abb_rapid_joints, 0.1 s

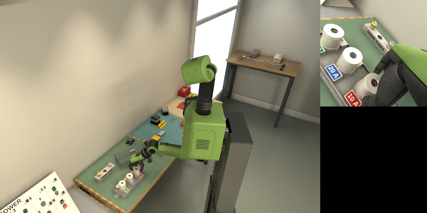R joints -15 3 115 -63 5, 399 -173 56, 0 0 -100, 100 -6 0, 28, tips 15 17 124, 15 75 125, 7 45 69, -10 42 61. Torso joints 874. Base. Camera 160 895 1219, 8 -84 -53, -99 -10 2
MoveAbsJ [-15.3,3.1,115.1,-62.9,5.1], vmax, fine, tool0;
g_MoveTo 28.2;
Set_thumb [15.0,16.5,124.2];
Set_index [15.1,74.8,125.2];
Set_middle [6.5,44.7,69.4];
Set_ring [-9.9,41.9,61.4];
Set_torso [874.0];
Set_base [0.0,0.0,0.0];

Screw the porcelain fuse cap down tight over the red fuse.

MoveAbsJ [-15.2,3.0,115.1,-63.0,5.0], vmax, fine, tool0;
g_MoveTo 21.1;
Set_thumb [-4.0,22.5,124.2];
Set_index [34.2,68.8,125.2];
Set_middle [6.5,44.7,69.5];
Set_ring [-9.9,41.8,61.5];
Set_base [-0.1,0.0,0.0];
